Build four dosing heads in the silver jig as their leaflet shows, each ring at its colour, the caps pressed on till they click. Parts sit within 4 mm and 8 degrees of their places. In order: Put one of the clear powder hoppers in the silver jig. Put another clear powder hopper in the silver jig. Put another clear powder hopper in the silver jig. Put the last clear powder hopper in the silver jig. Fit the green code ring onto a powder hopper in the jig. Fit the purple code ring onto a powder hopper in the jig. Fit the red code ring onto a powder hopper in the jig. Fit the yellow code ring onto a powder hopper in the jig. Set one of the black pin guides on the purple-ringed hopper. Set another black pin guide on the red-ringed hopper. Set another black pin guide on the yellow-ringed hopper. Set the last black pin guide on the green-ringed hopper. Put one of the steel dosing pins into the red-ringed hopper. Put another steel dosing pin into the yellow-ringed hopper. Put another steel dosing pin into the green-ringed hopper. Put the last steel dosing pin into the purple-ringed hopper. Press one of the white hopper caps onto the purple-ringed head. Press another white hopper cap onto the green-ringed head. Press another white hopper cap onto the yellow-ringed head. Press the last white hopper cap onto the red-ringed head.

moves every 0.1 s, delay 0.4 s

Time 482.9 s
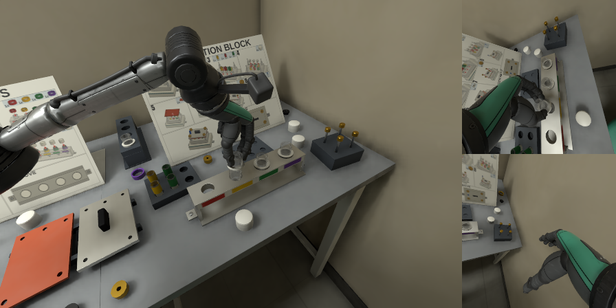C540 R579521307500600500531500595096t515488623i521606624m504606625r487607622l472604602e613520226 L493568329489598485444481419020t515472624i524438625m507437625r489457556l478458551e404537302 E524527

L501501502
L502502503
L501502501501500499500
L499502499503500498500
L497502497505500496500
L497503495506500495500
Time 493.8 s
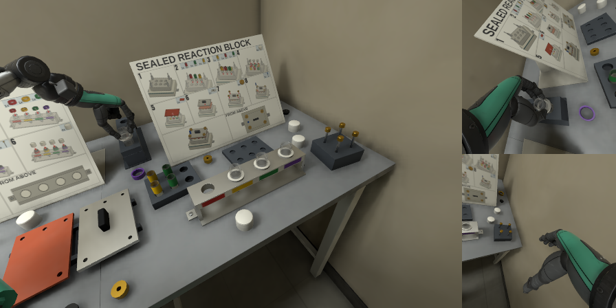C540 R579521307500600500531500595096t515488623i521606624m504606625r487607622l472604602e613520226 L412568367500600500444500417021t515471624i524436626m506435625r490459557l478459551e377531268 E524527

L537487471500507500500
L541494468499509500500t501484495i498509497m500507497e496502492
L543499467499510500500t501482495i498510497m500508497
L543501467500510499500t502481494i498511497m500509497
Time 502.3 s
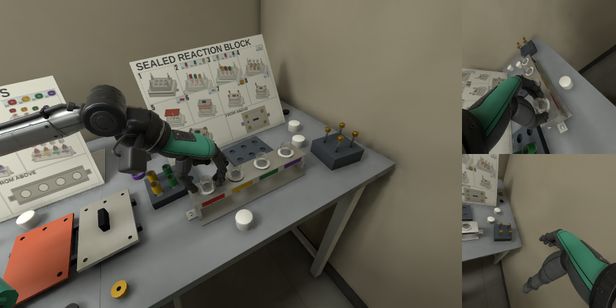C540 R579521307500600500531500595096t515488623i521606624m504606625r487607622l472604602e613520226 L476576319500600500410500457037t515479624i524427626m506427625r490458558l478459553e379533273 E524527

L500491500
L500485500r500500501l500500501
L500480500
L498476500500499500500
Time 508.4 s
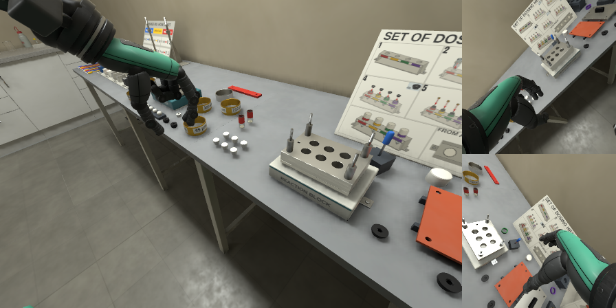C540 R579521307500600500531500595096t515488623i521606624m504606625r487607622l472604602e613520226 L468541322500600501417500445038t515479624i523427626m506427625r490460566l478461560e381531277 E524527

E495500
E476501
E444501
E409502
E379502
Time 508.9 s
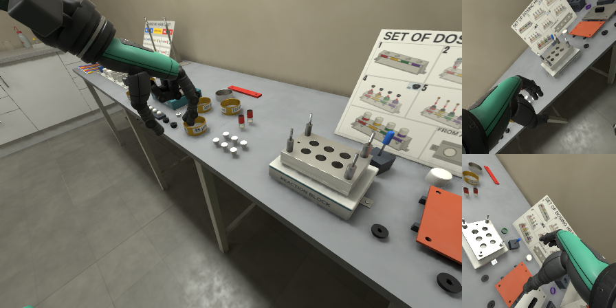C540 R579521307500600500531500595096t515488623i521606624m504606625r487607622l472604602e613520226 L468541322500600500417500445038t515479624i523427626m506427625r490460566l478461560e381531277 E524527

E362502
E359502
E373501
E400501
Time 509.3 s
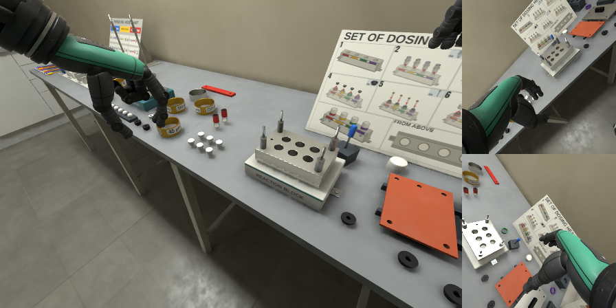C541 R565521319500600500516500599096t515488623i521606624m504606625r487607622l472604602e611520245 L453540316499600500427500432038t515479624i523427626m506427625r490460566l478461560e374530257 E514528

E438501
hold
hold
hold
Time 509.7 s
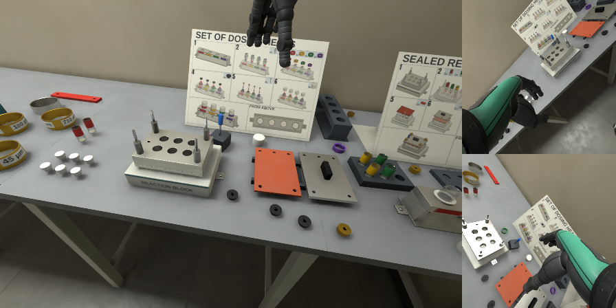C541 R507521340500600500462500593096t515488623i521606624m504606625r487607622l472604602e584520301 L412541280499600500472500404038t515479624i523427626m506427625r490460566l478461560e375531188 E482528

hold
hold
hold
hold
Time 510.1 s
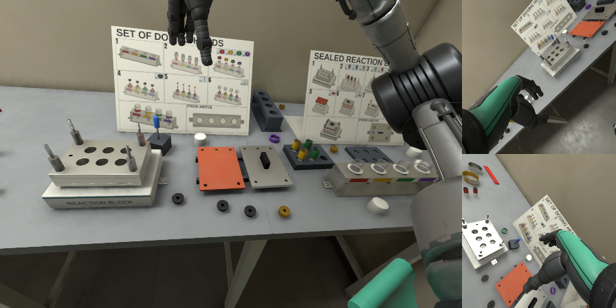C540 R483521339500600500444500583096t515488623i521606624m504606625r487607622l472604602e567520317 L403541261499600500493500400038t515479624i523427626m506427625r490460566l478461560e386531164 E470528

R499500499
R498501497498500502500
R495503495496500504500
R492504493493501506500e504500499
R489505489490501508500e504500499
R487505486487502510500e504501499
R484507482484502512500e503504500
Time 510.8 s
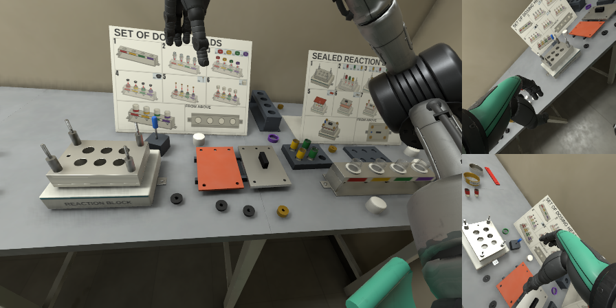C540 R482522338499600498444500583096t515488623i521606624m504606625r487607622l472604602e567520317 L403541260499600500493500400038t515479624i523427626m506427625r490460566l478461560e386531163 E470528

R482506480481504513500e505502499
R481504477477505514500e506503499
R480500474473506516500e506505499
R480498471468508516500e508508499
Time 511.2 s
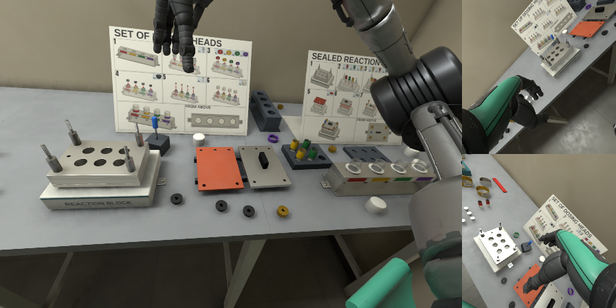C540 R476524333487598484445506583096t515488623i521606624m504606625r487607622l472604602e568521317 L403541260499600500493500400038t515479624i523427626m506427625r490460566l478461560e386531163 E470528

R480493470464510516500e509505498
R481489471459511516500e509506498
R482483474454513515500e509507498
R484478479449515513500e511506497
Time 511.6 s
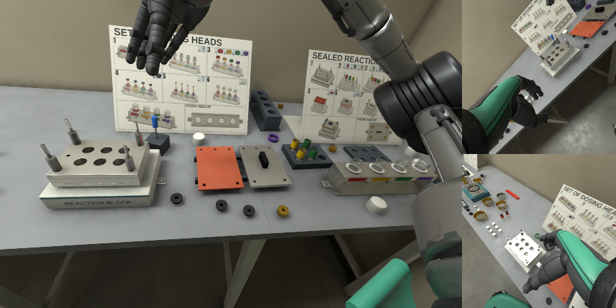C540 R468525322466583455448524582096t515488623i521606624m504606625r487607622l472604602e570522317 L403541260499600500493500400038t515479624i523427626m506427625r490460566l478461560e386531163 E470528

R486473486444516512500e510506497
R489470495439517510500e510508497
R491469506434518507500e512508496
R494470518430518505500e513506495
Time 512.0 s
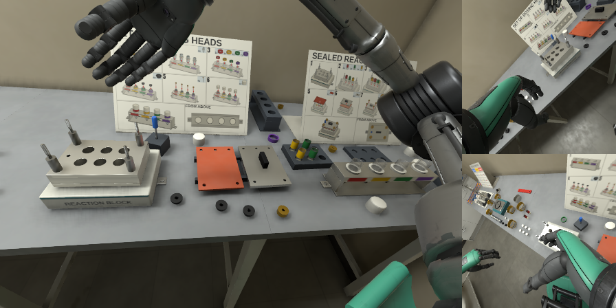C540 R459518310443538427453558566096t515488623i521606624m504606625r487607622l472604602e573525316 L403541260499600500493500400038t515479624i523427626m506427625r490460566l478461560e386531163 E470528

R497475530427518504500e513508495
R500481540426517504500e512508495
R503485546428515505500e511505495
R507484546437514508500e510502495
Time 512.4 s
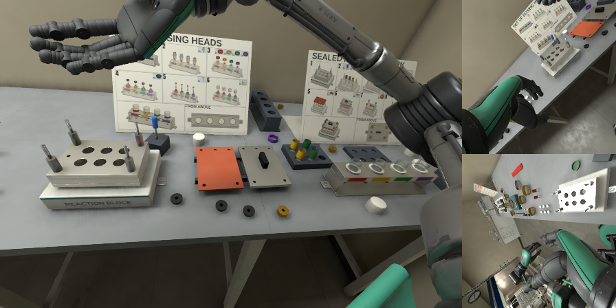C540 R454504309425469442455589512096t515488623i521606624m504606625r487607622l472604602e577527315 L403541260499600500493500400038t515479624i523427626m506427625r490460566l478461560e386531163 E470528

R511480541451515511500e510501495
R514474534466517512500e509497495
R515471527478519510500e506492496
R515475520485520505500
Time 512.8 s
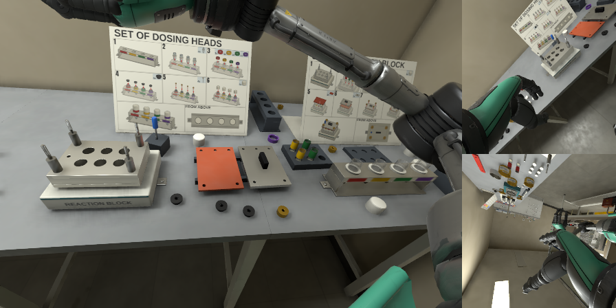C540 R453494328421440511445561442096t515488623i521606624m504606625r487607622l472604602e582530313 L403541260499600500493500400038t515479624i523427626m506427625r490460566l478461560e386531163 E470528

R515484515488520499500e504491496
R514493510488518493500e506489495
R512506507485515488500e504489496
R511518505477513486500e501490498
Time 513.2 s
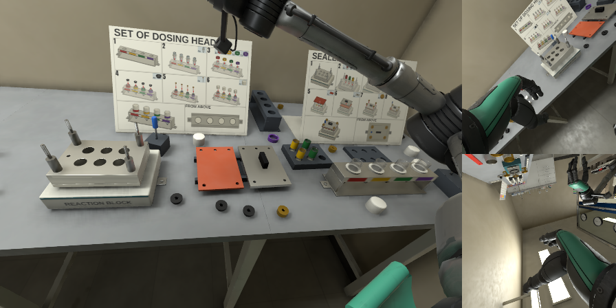C540 R459484343438444555424523439096t515488623i521606624m504606625r487607622l472604602e585528311 L403541260499600500493500400038t515479624i523427626m506427625r490460566l478461560e386531163 E470528

R510530506464512488500e496494502
R509534508453514494500e490495506
R508533509449516501500
R508529507452519506500
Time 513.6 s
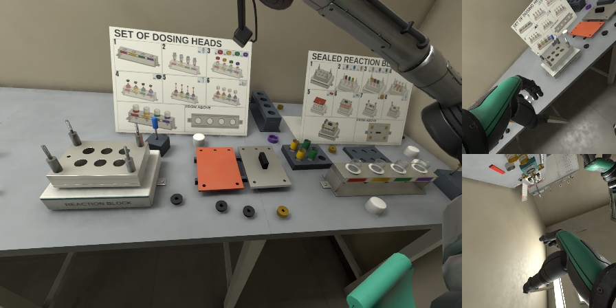C540 R464484348449463578414523454096t515488623i521606624m504606625r487607622l472604602e587524309 L402541260499600500493500400038t515479624i523427626m506427625r490460566l478461560e386531163 E470528

R508524503456521508500
R509522499459522508500e484499507
R509519497462523508500e486501507
R509519495464523508500e485502507
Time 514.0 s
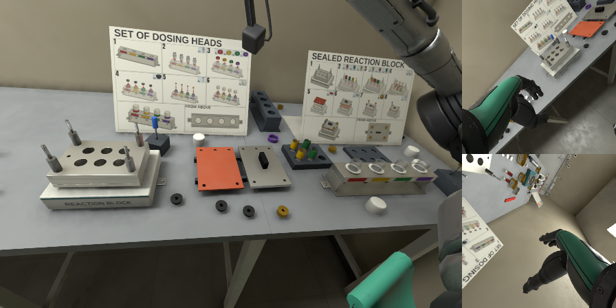C540 R469500352465521591407501464096t515488623i521606624m504606625r487607622l472604602e584522311 L403541260499600500493500400038t515479624i523427626m506427625r490460566l478461560e386531163 E470528

R509516493467523508500e488500505
R509514492470523507500e488501505
R508510491473523506500e489498504
R508510491475522505500e489500504
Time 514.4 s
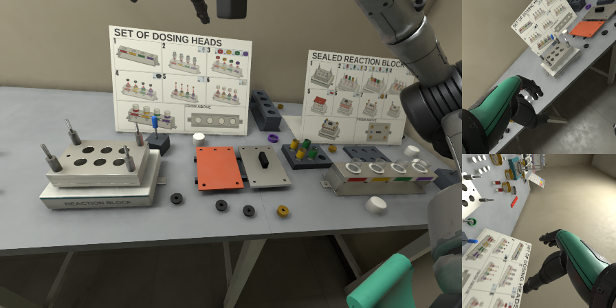C540 R473510351486566574402480500096t515488623i521606624m504606625r487607622l472604602e578521313 L403541260499600500493500400038t515479624i523427626m506427625r490460566l478461560e386531163 E470528

R507508492478521505500e489501504
R507507492481520504500e488502504
R507506492483519503500
R506504492485517502500
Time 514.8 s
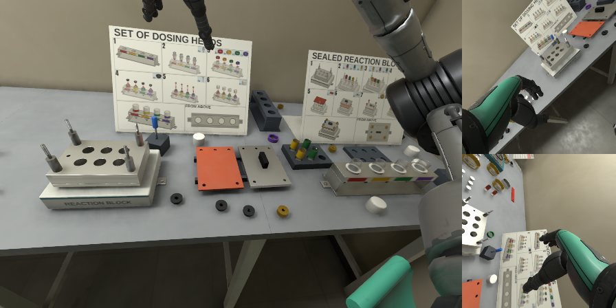C540 R477516347497590543410479539096t515488623i521606624m504606625r487607622l472604602e573521315 L403541260499600500493500400038t515479624i523427626m506427625r490460566l478461560e386531163 E470528

R505504493488515502500
R504502495490513501500e493500502
R504502496492511501500e494502502
R503502496493509501500e494502502
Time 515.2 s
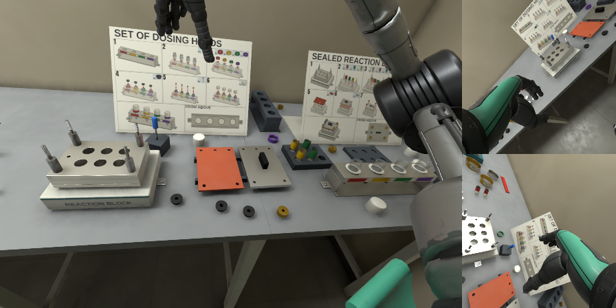C540 R480520343500598518426488566096t515488623i521606624m504606625r487607622l472604602e569522317 L402541260499600500493500400038t515479624i523427626m506427625r490460566l478461560e386531163 E470528

R503501497495507500500
R502500498497504500500
hold
hold
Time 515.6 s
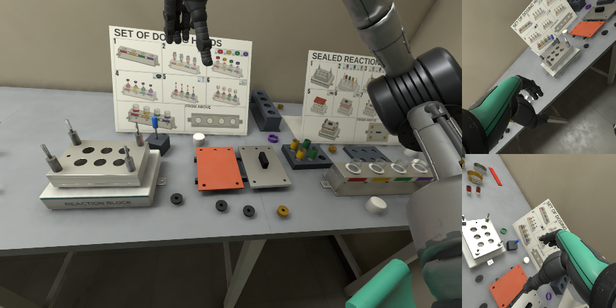C540 R482521340500600504439497579096t515488623i521606624m504606625r487607622l472604602e567522317 L403541260499600500493500400038t515479624i523427626m506427625r490460566l478461560e386531163 E470528

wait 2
Ri501500500r500492501l500498501
Ri502500500m501500500r500462496l502480507
Ri502500500m502500500r502437471l505449498
Rr502448450l507439471
Rr502475452l505460452
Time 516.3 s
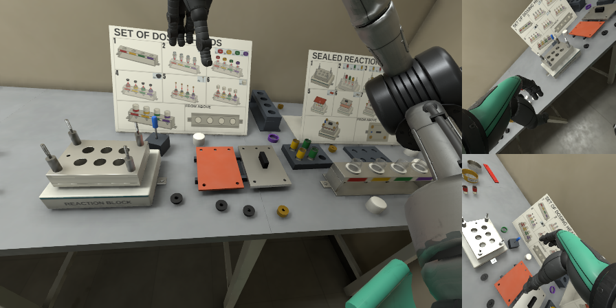C540 R482521339500600500443500582096t515488623i521606624m504606625r487607622l472604602e566522317 L403541260499600500493500400038t515479624i523427626m506427625r490460566l478461560e386531163 E470528

Rr501496474l502487464
Rl500500483
hold
R497502501t500505501i500491501m500494500r500501499l500501497
